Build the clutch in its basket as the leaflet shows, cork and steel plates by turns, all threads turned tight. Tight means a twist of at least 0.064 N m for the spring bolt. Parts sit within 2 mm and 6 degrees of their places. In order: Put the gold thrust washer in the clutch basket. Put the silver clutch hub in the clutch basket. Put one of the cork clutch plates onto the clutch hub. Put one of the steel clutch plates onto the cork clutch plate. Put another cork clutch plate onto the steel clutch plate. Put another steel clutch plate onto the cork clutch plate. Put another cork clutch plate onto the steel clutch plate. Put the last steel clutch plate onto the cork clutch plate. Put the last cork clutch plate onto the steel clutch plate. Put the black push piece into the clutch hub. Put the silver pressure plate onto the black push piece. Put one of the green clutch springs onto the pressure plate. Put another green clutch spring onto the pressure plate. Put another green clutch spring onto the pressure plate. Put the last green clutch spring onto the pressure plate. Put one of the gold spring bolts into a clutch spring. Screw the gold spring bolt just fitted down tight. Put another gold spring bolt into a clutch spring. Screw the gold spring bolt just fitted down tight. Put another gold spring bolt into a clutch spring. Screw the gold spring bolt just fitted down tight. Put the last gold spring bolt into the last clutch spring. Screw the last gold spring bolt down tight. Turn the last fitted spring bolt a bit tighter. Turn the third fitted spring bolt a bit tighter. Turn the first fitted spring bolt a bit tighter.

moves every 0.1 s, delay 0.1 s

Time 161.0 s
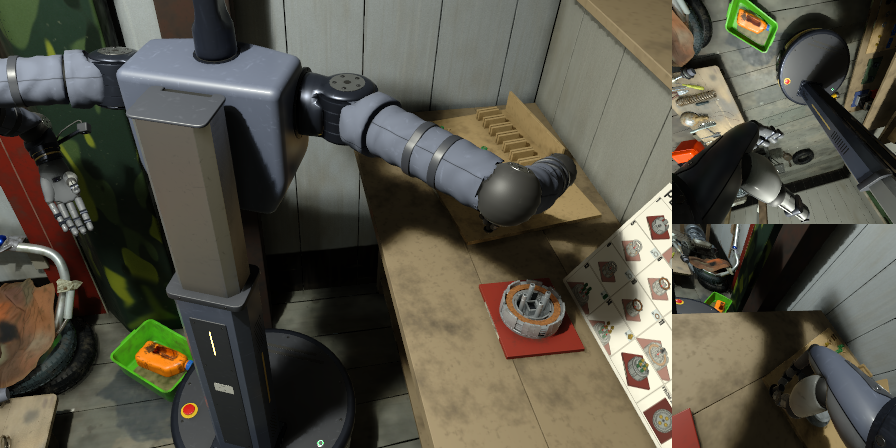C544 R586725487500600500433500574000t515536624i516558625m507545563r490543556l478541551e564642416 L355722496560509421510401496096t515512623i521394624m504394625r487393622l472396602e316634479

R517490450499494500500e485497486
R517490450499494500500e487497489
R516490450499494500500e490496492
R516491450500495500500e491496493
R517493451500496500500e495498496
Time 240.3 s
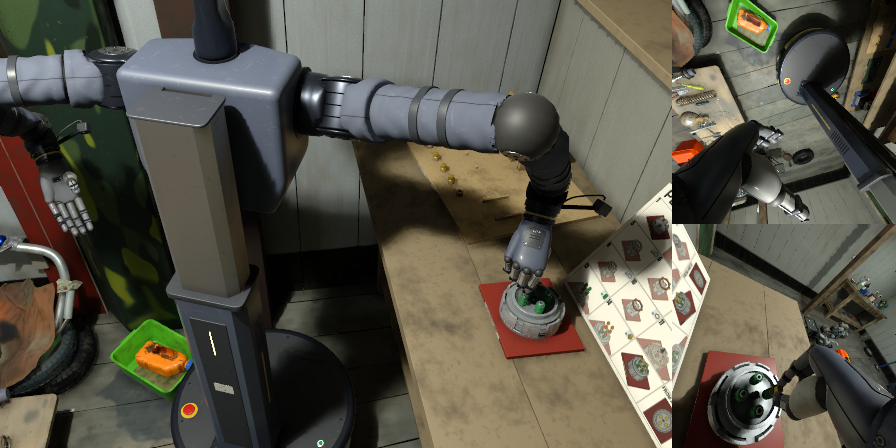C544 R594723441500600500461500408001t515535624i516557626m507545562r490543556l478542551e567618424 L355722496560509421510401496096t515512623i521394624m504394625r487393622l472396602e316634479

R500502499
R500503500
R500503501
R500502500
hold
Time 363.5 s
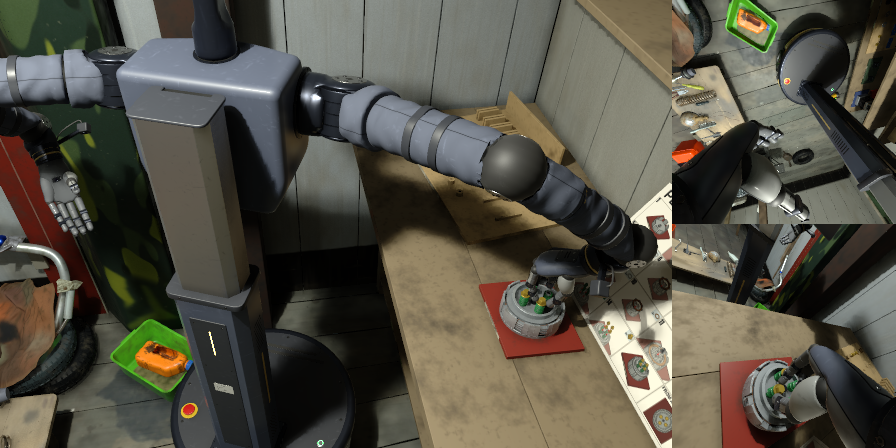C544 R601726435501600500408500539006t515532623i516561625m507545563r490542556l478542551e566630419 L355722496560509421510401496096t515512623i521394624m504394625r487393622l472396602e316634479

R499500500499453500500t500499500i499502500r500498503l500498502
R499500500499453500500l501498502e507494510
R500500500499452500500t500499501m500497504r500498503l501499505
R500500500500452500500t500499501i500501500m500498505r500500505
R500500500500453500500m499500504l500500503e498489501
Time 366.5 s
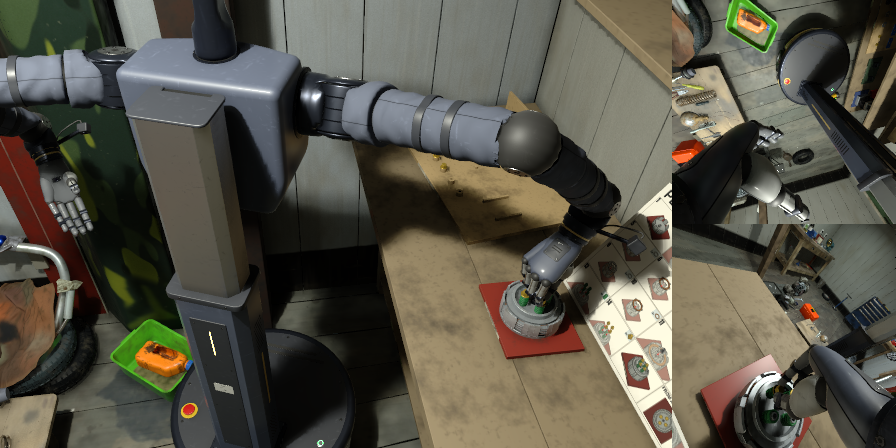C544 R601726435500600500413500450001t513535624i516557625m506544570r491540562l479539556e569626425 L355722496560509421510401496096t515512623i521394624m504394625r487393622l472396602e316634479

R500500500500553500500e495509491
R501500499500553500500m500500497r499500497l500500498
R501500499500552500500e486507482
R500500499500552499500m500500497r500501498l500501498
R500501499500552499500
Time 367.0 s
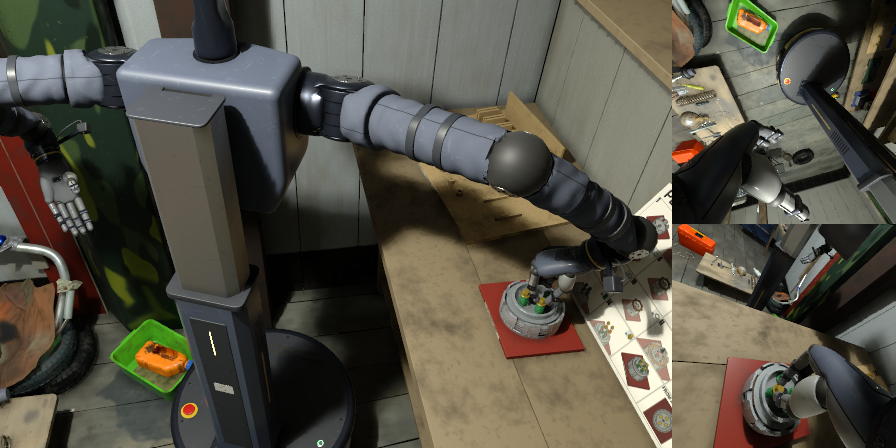C544 R601726436500600500417500555000t514535624i516557625m507544565r490540558l479540552e563631416 L355722496560509421510401496096t515512623i521394624m504394625r487393622l472396602e316634479

R500500499500552500500m500501498
R501500499500553500500m500501498r499501499l500501499e467494474
R501500499500553499500
R500500498500540499500
R500500498500519499500r500502499
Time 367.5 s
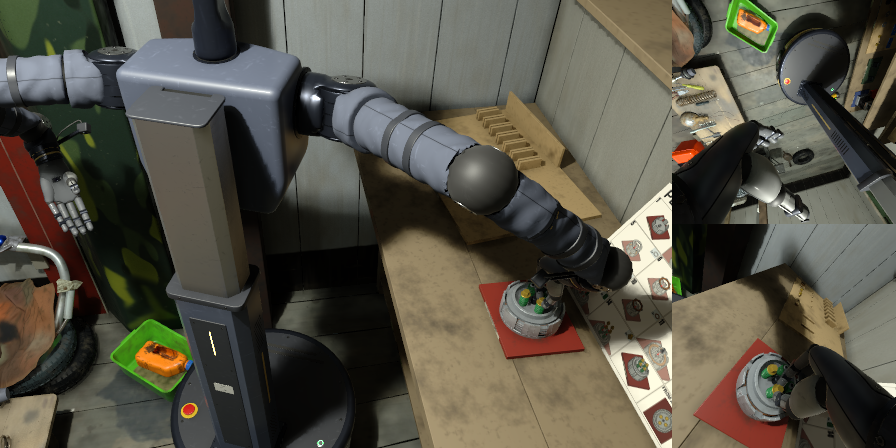C544 R601726436499600500495500600001t514535624i516558625m507545563r490541556l478542551e548627405 L355722496560509421510401496096t515512623i521394624m504394625r487393622l472396602e316634479

hold
hold
R500500499
Rt501506498i501494498
R500500499500498500500t499500500i500499500
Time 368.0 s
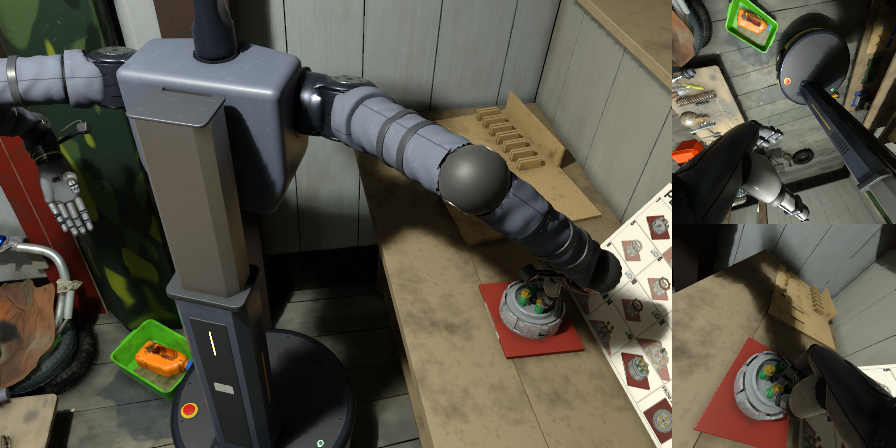C544 R601726436500600500500500600001t515535624i516558625m507545563r490543556l478542551e547626404 L355722496560509421510401496096t515512623i521394624m504394625r487393622l472396602e316634479

R500500499500487500500t500498500i500501500
R500501500500468500500t500497500i500502500
R500501500499456500500t500496500i499503499
R500501500499452500500i500503499
R500500500500452500500e527509521
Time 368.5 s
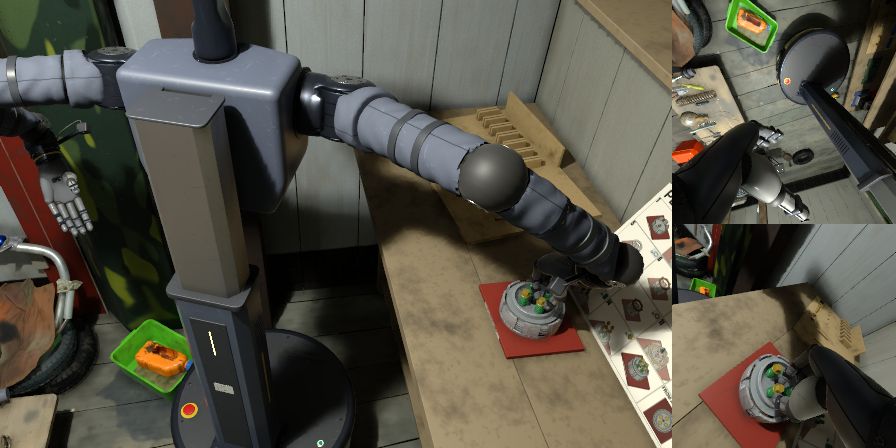C544 R601726435501600500443500582007t514531624i516562625m507545563r490543556l478542551e558629412 L355722496560509421510401496096t515512623i521394624m504394625r487393622l472396602e316634479

R500500500500452500500i500501500
R499500500499452500500m500499504r500498504l501498502
R499500500499452500500t501499500m500498507r500499504l500499503
R500500501499452501500i499500500m500500505r500498507l500498506e513497516
R500500500499452500500m500500502l500499504
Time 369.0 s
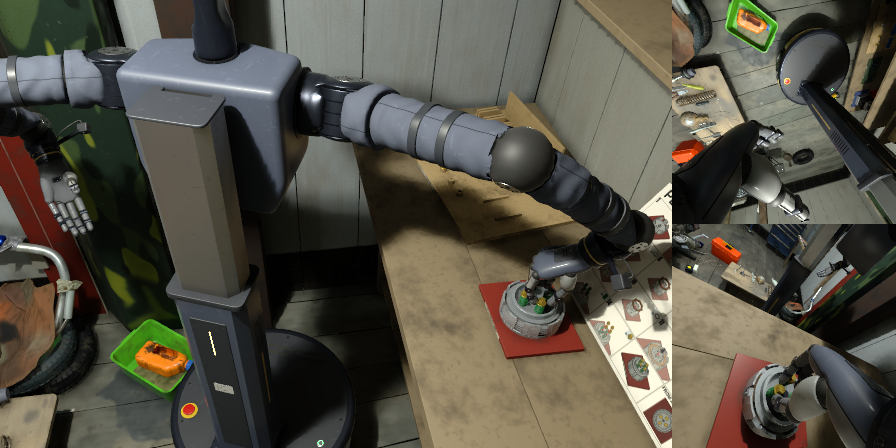C544 R601726435500600500400500503008t515530624i516564625m507544568r490541561l478540555e568630422 L355722496560509421510401497096t515512623i521394624m504394625r487393622l472396602e316634479

R500500500500452500500m500500502r500500503
R500500500500453500500r500500502l501500502e502492505
R500500501500453500500m500500502r500500502
R500500500499452500500m500500502l500500502
R500500500499452500500m500500502r500500501e495488498
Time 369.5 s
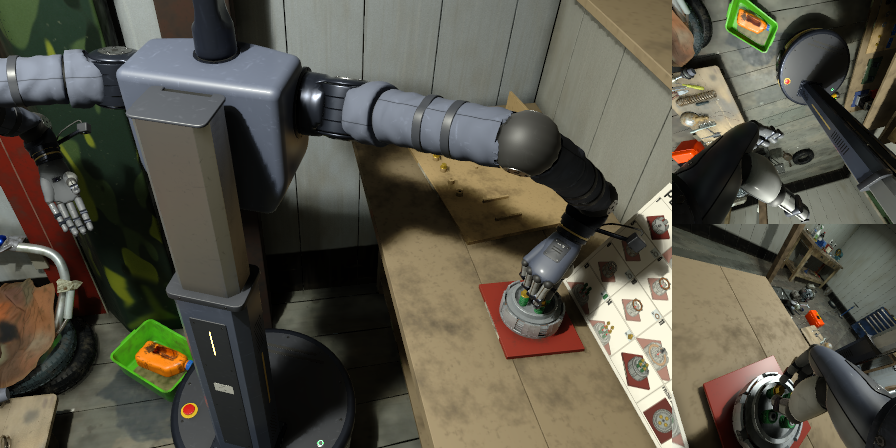C544 R601726435500600501431500428009t515530624i515564625m507543570r490540565l479540558e569626425 L355722496560509421510401496096t515512623i521394624m504394625r487393622l472396602e316634479

R500499500500453500500m499500502r500500501
R500499499500453499500m499500502
R500500500500453499500m500500502e489484494
R500500501500464500500
R500500500500483500500
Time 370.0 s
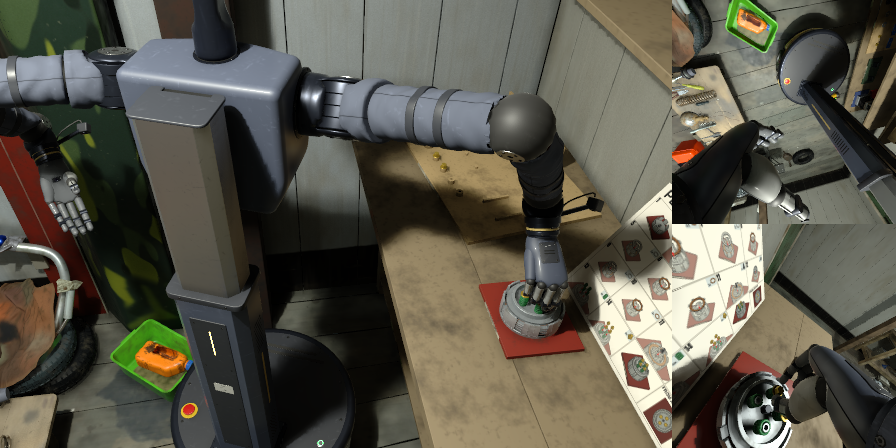C544 R601726435499600500518500402008t515530624i515564625m506543574r490540566l478540559e564616422 L355722496560509421510401496096t515512623i521394624m504394625r487393622l472396602e316634479

hold
R501500500
hold
hold
Rt500504500i500497500
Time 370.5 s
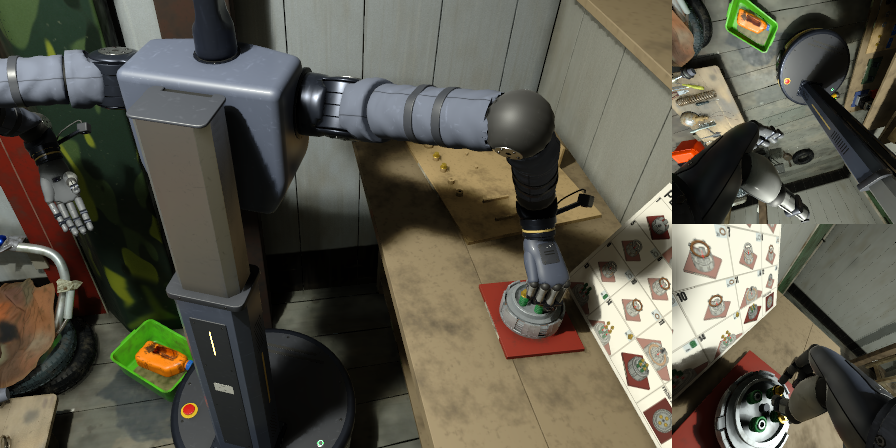C544 R601726435500600500521500402009t515530624i515564625m507543574r490540566l478540559e564616422 L355722496560509421510401496096t515512623i521394624m504394625r487393622l472396602e316634479

R500500500500501500500i500496500
Rt500504500
Rt500499500i501496500
R500500499500501500500i500496500
Ri500496500
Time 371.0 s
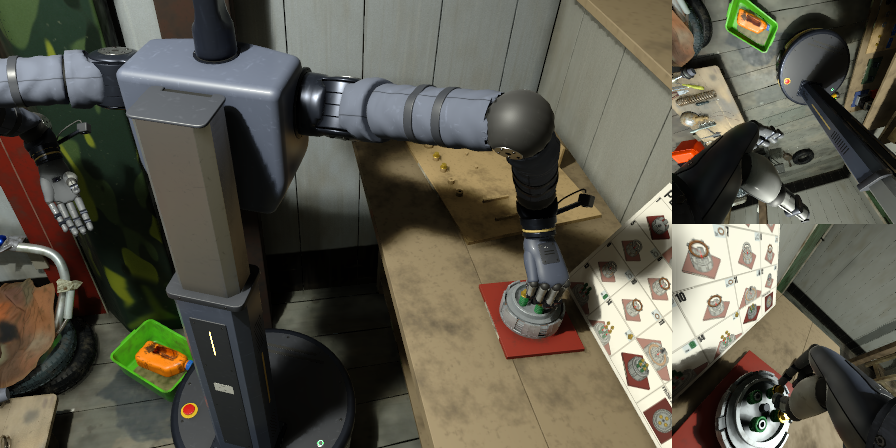C544 R601726435500600500520500402004t515532624i516558625m507543574r490540566l478540559e564616422 L355722496560509421510401496096t515512623i521394624m504394625r487393622l472396602e316634479

R500500500500501500500i500495500
R500500501500504500500t501506498i501495498
R500501501500521500500t501508498i501494497m500500498r500500498l501500499
R500501500500538500500t500510498i501492497r500500497l501500498e509515503
R500500501500534500500t501510498i501491497m500500497r500500497
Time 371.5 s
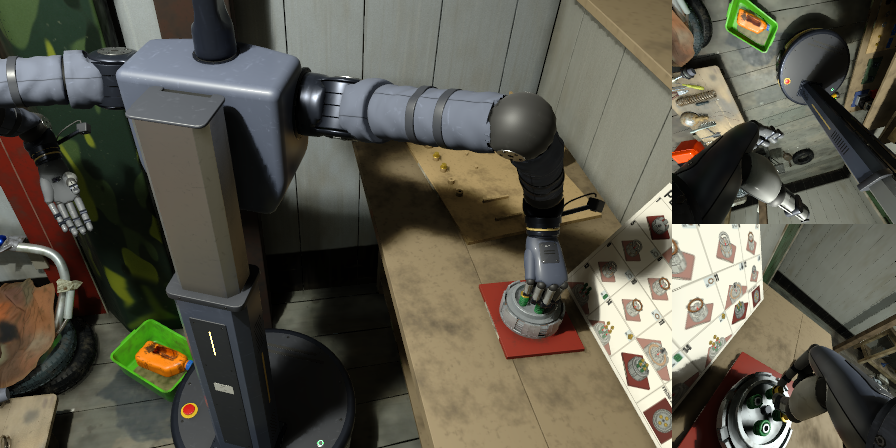C544 R601726435500600500497500400002t515533624i516556625m507543573r490541565l479540559e565617423 L355722496560509421510401496096t515512623i521394624m504394625r487393622l472396602e316634479

R500500501500523500500t503510498i502490497m500500497r500500497l500500498
R500500500500517500500t504511497i502489496r500501498l500500498
R500500500500516500500t504512497i502488496m500500498r500501498
R500500500500517500500t505514496i502487495m500500498l500501498
R500500501500517500500
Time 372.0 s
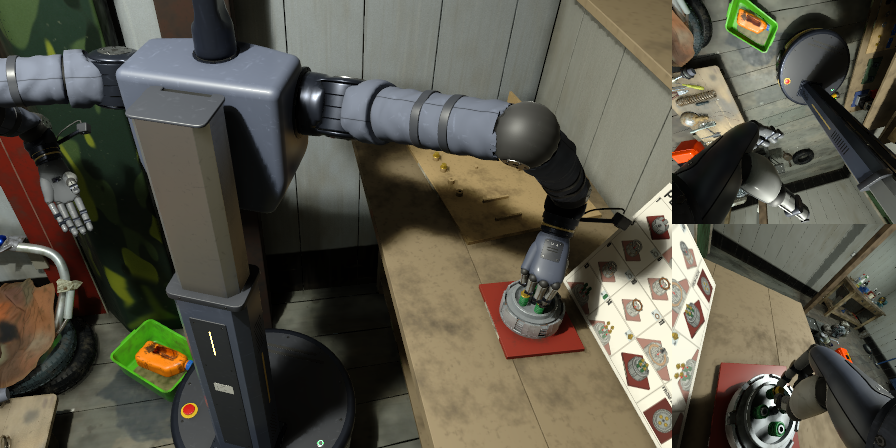C544 R601726435500600500453500412001t512534624i517555625m507544569r490541561l479540555e568622425 L355722496560509421510401496096t515512623i521394624m504394625r487393622l472396602e316634479

R500501501500516500500t507516495i502485494m500500498r500500499e501507499
R500500500501516500500
R500500500501517500500t508518494i502483493r500500498l500500499
R501501501500516500500
R500500501500509501500t509521493i503482492m500501499r500501499
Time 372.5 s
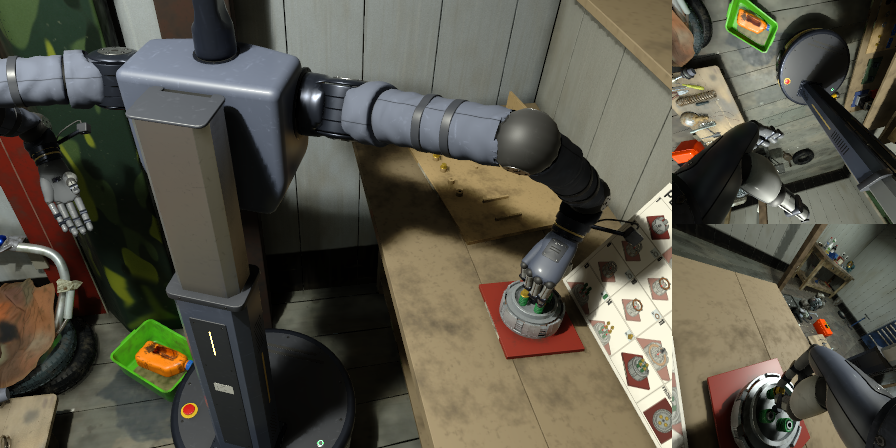C544 R601726435500600500428500431000t511534624i516555625m507544567r490541559l478541554e569625425 L355722496560509421510401496096t515512623i521394624m504394625r487393622l472396602e316634479

R500500501t510521492i504480491m500501498r500501499l501500499
R500501501500501500500t510523492
Rt511524490i504479490l500501499
hold
Rt509519493i503483493m500500499r500500499
R500500500500499500500t502506499i500494498l500499500
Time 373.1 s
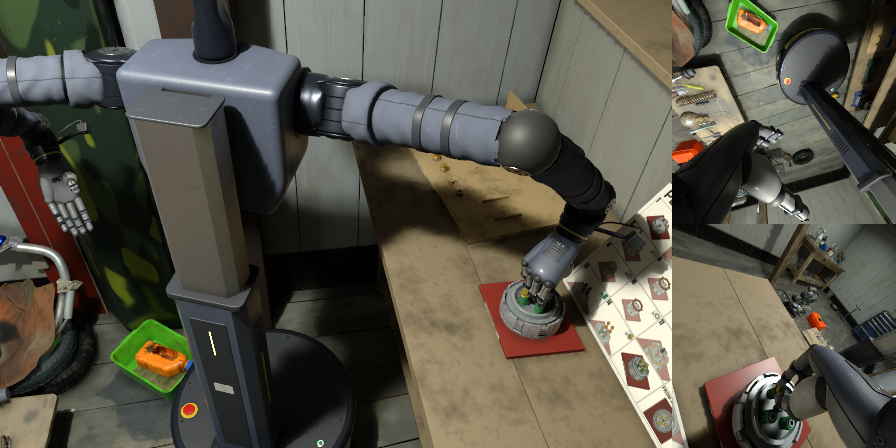C544 R601726435500600500426500433000t512534624i517555625m507545565r490542558l478541552e569625425 L355722496560509421510401496096t515512623i521394624m504394625r487393622l472396602e316634479

R500500500500498500500t499499500i499501500m500500501r500500501
R500501501500498500500t500498500i499502500m500500501r500500501
Rt501497500i499503500
R500500501500499500500t501496500i499504500
Rt502497500i499506500m500499503r500499503l501499503
